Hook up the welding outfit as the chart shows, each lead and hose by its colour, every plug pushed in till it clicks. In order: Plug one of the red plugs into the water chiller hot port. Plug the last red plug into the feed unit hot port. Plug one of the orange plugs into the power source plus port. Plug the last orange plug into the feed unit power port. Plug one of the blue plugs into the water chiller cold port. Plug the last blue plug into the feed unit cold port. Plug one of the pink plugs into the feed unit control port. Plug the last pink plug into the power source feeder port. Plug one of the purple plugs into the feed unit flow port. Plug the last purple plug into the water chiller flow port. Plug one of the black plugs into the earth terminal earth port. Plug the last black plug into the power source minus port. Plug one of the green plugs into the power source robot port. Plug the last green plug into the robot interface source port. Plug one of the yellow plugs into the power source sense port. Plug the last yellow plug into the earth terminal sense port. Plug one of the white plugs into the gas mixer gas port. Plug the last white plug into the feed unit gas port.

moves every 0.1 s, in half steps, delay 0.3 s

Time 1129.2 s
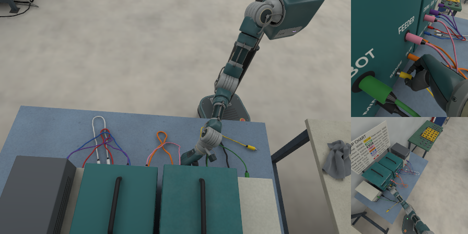C560 R537766322513587452401509489004t513535623i516560625m507545563r490543556l478542551e583727427

hold
hold
R504498504
R504498508
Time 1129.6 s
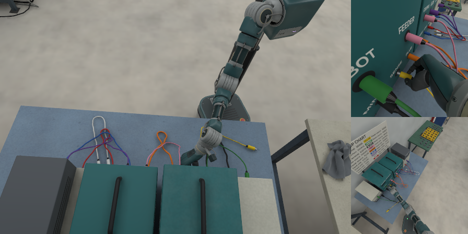C560 R537766322513587452401509489003t514535623i516560625m507546563r490543556l478542551e583727427

R504498512
R502498512t504522491i504477490
Rt504514495i503485494m500500499
Rt503510497i500488496
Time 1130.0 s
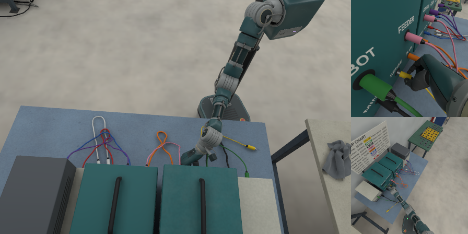C560 R538766322513586452401508488003t515534623i516560625m507546563r490543556l478542551e584728428

R502498504t504510497
hold
Ri501488496m500500501
hold
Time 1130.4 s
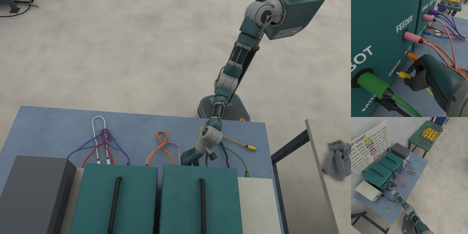C560 R538766323513586452401509488005t516534624i517560625m507545562r490543556l478542551e584729429

hold
Rt500511497
hold
R502498506
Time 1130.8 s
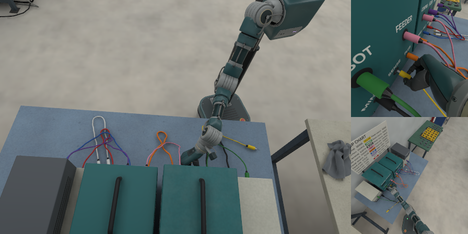C560 R538766323513586452401509488005t518533624i516560625m507545563r490543556l478542551e584729429

R502498514
R502498520
R502496524t499511496
R502496526
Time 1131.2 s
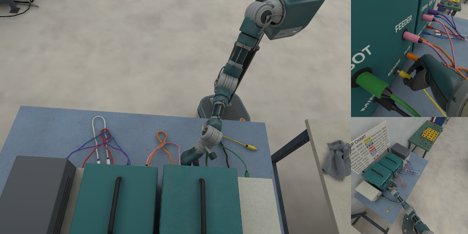C560 R538766324513587452401509488005t517533624i516560625m507545563r490543556l478542551e584729429

R502498522
R502498516
hold
hold
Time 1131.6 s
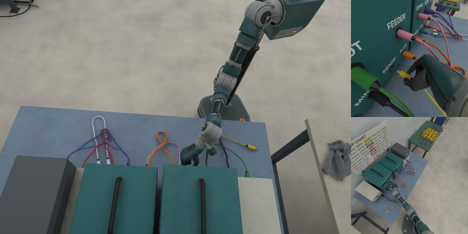C560 R538766329513586452401509488005t516533624i516560625m507545563r490543556l478542551e584733434

hold
R504486512500502502500
R506474524502504502500
R514460534504510502500e502508512
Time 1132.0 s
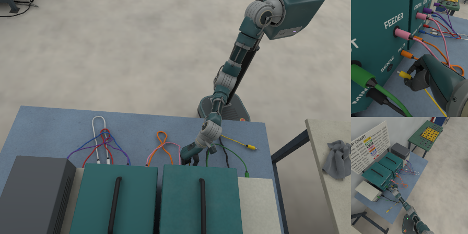C560 R538766330513586452401509488005t516533623i516560625m507545563r490543556l478542551e584733435

R520450538506518502500
R526446538508524504500t501514495i503485494
R530452538510528504500t501517494i504482493
R532466540512530504500t501520493i504479491
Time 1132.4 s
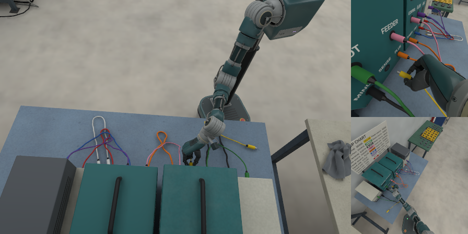C560 R539760335509588453400507494005t516533623i516560625m507545563r490543556l478542551e584735437

R532484542512532502500t501523491i503477489
R532506544512532502500t503525490i502474488
R532524542512532502500t505527489i503473487
R528540536512530500500i504474487
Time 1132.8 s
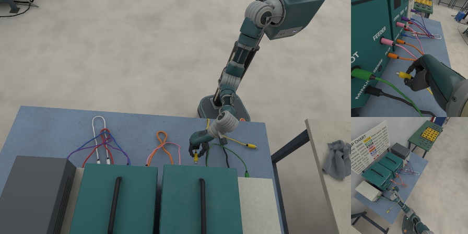C560 R545752344496591459402504518004t514534623i518559625m507545563r490543556l478542551e591736436

R524546528510524500500t506524490i504477489
R514544518508516500500t505522491i504480491
R508538508504510500500t504513496i502488496m500500499
R500530500t503511496i501490496
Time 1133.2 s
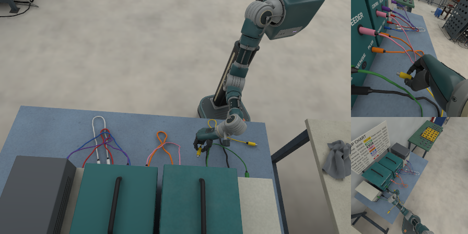C560 R550758351489594467407501537004t514534624i516559624m507545563r490543556l478542551e597737436

R498528496t503511497i500489496
R496526494t501513496i502487496
R496526492
R496526492500500500500
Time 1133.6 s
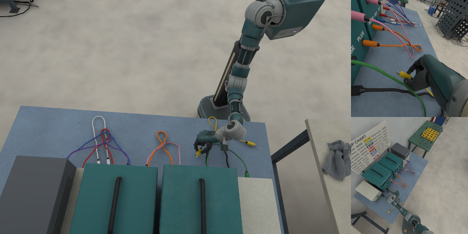C560 R551767352486595470409500542005t516533624i516560625m507545562r490543556l478542551e599737436

R498526494e490494494
R498522496
R498516498
R500508498
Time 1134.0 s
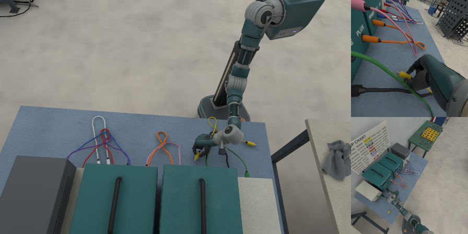C560 R550773350486595471409500542004t516534624i516560625m507545562r490543556l478542551e599736435

hold
hold
hold
Rt501510497i501490496m500499502r500500501l500500501
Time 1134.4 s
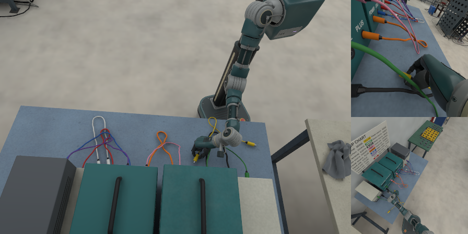C560 R549776349486595470409500542004t515534624i516560625m507545562r490543556l478542551e598736434

Rt500497500i500503500m500498504r500498503l501498502
Rt500483501i499517501m499499508r500499505l500499504
Rt500478501i499521501r500499505l500499505
Ri499517500m500500504r500499504l500499503
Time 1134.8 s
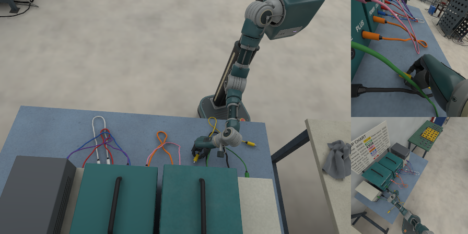C560 R549776349486595470409500542005t515533624i516561625m507544564r490542557l478541552e598736434

Rt500489499m500500505r500500502l500500502
Rt500494499r500500502l500500502
Rr500500502
Rt501497500r500500502
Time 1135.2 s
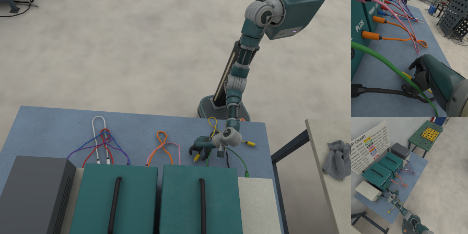C560 R549776349486595470409500542036t515512624i515582626m506544571r490541563l478540556e598736434

Rr500500502l501500501
R502492504
R504482508t501500500r500499501
R506472512t501503501i500498500l500499501
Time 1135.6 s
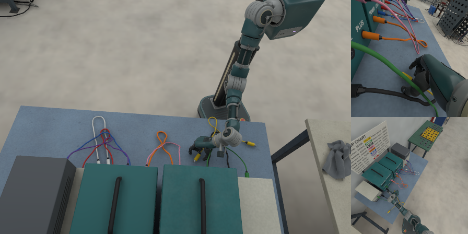C560 R549776349487595470409500542040t514509624i515583626m506544574r490541565l478540558e598736434

R508462514t501511500i501490499m500500499r500500499l500499499
R508456516t500505500i500496500m500500501r499500500l500500501
R508452516t500503500i500496500r500500501
R506454516t499503500i499496500m500500501r500500501
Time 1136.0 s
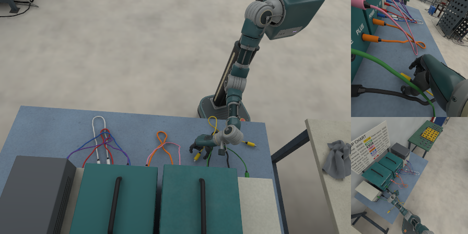C560 R550772351486595470409500542036t515511624i515581626m506544574r490540566l479539559e598737435

R506458516i500495500
R506470512t500504500i500495500
Rt500504500
R502496502t500504500
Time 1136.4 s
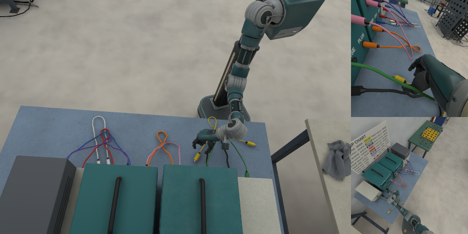C560 R552761354486595470409500542025t515518624i515573625m506544575r490540566l478539560e599737436

Rt500504499i500495499m500500499r500500499l501500499
Rt501511498i501488498m500500497r500500497l501500498
Rt500502500i500498500m500500499r500500499l500499500
Rt500507499i500494499m500500499r500500499l500500499
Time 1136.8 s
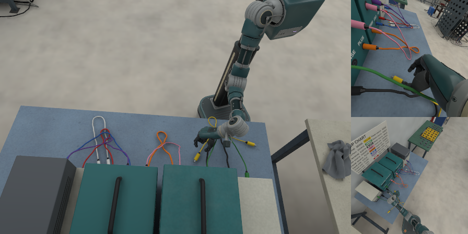C560 R552760354486595471409500542020t515522624i515570625m506544575r490540566l478539560e599737436

Rt499495501i499507501m500500502r500500502l500500501
R500508502494498502500r500500501
R500522502488494506500t500495501i500505501r500500501
R500538504482492508500i500502500
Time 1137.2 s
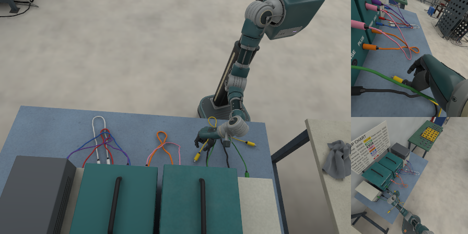C560 R552760354486595470409500542010t515529623i515564624m506544573r490540565l479539559e599737436

R500546502478492510500t500499500e484524552
R500548502476492510500e468520556
R498544500478490510500e472514550
R498538498482492506500e488508532
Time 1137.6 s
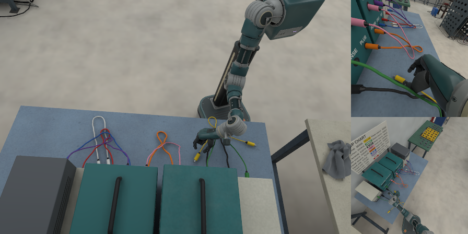C560 R552766354484591461408500539018t515524624i515569625m506544574r490540566l479539560e599740441

R498530494490496504500e494504512
R498520492494498502500
R498512494
R498506498
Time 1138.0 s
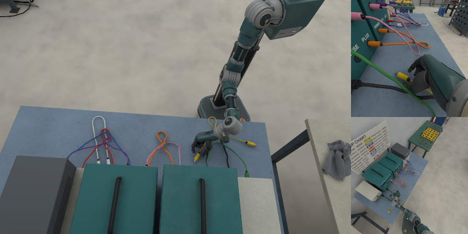C560 R551775352482583447406500533018t515524624i515570625m506544574r490540566l479539560e595744452

hold
hold
Rt500501500i500499500
Rt500505500i500496500
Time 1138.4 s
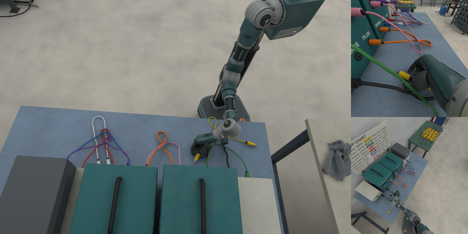C560 R550777351482582446405500532018t515524624i515570625m506544574r490540566l479539560e594744451

hold
Ri500496500
Rt499504500i500496500
Rt499504500i500496500
Rt499504500i500496500
Rt499504500i500496500
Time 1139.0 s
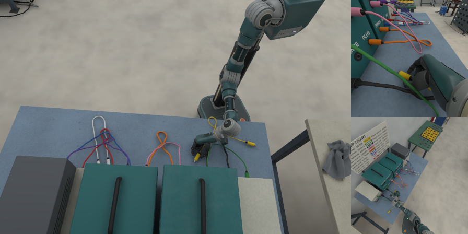C560 R550777351482582446405500533012t516528624i516566625m506544574r490540566l479539560e594743451

Rt499505500i500495500
Rt499505499i500495499
Rt501518494i503483494m500500497r500500498l500500498
Rt502529488i505472488r500500497
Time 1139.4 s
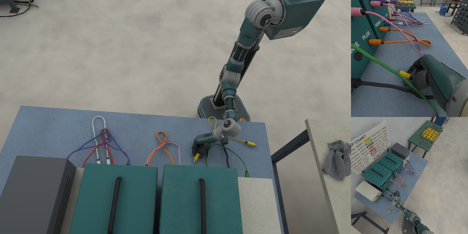C560 R550777351482582446405500532007t516531625i516562626m506544574r490540566l479539560e594743451

Rt503531487i506470486m500500497r500500497l501500497
Rt501522492i503478491m500500497r500500497
Rt501515495i502485495m500500497r500500497l501501498
Rm500500497r500500497l501501498
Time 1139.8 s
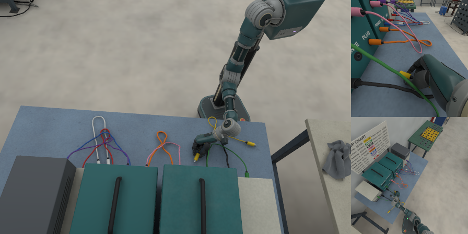C560 R550777351482582446405500533003t516534624i516560626m506544572r490540564l478539558e594743451

Rt501518494i503482494m500500497r500500497l500500498
R500498502t501519494i503481493m500500497l500500498
R498490502t501520493i503480492m500500497r500501497l500500498
R496480500m500500497l500501498
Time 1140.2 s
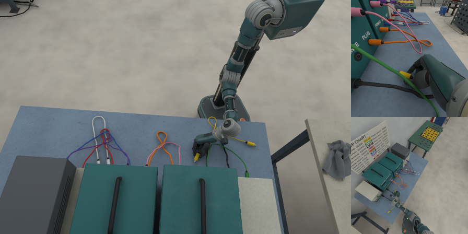C560 R550777351482582446405500533004t516533624i516560626m506544569r490540561l479540555e594743451

R492466492498494500500t501516495i503484494m500500497l500501498
R486460482496486500500m500501498r499501499
R480460470494478500500l500501499
R474464460494472498500r500501499
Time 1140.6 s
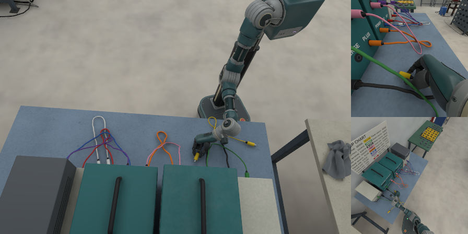C560 R550775351482582446405500532004t515534624i515560626m507544564r490541557l479541552e593743451

R474468456492472498500
R476476456494476498500t502519493i503482493r500502499
R482488458494482498500t503522492i504479492
R484496458496486500500t503525491i504476490
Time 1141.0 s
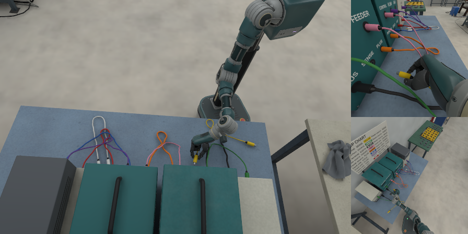C560 R545767343492581441401502516004t515533625i516560626m507545563r490542556l478542551e586741449

R484500460496486500500t504527489i503473488
R484498460496488500500t505530487i502470485
R486500466496490498500t506531486i506469485
R490500472498490498500
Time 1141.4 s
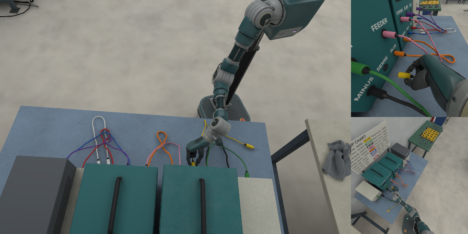C560 R541765333501579438400503503003t513534624i517560626m507545563r490543556l478542551e582737443

R494500484e484484486
Rt506525490i504474488m500500499
Rt505517494i502482493
Rt505514495i502484494
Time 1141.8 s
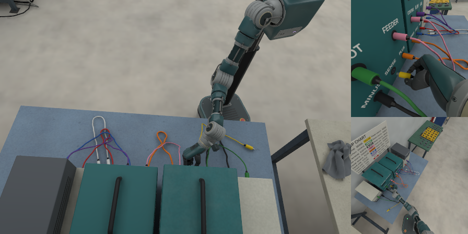C560 R539766326506578437400504496003t514535624i516560626m507545563r490543556l478542551e580734439

Rt503515495
Ri503485495
hold
hold
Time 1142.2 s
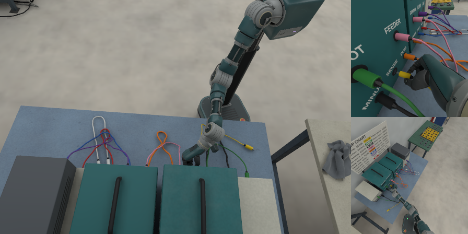C560 R538766325507577437400504495004t516534624i516560626m507545562r490543556l478542551e579733439

hold
hold
R502500500498502500500
R502502496498504500500
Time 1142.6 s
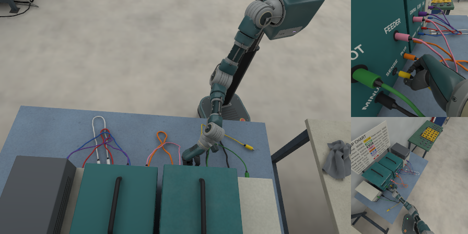C560 R538766325507577437400504495004t516534624i517560626m507545562r490543556l478542551e579733439

R502500494500504500500
R502498494500504500500
R500498498
hold
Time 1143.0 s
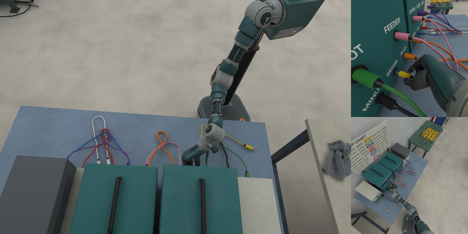C560 R539767325506577437400504497004t516534624i517560626m507545562r490543556l478542551e579733438

hold
hold
hold
R500498500
R500500498
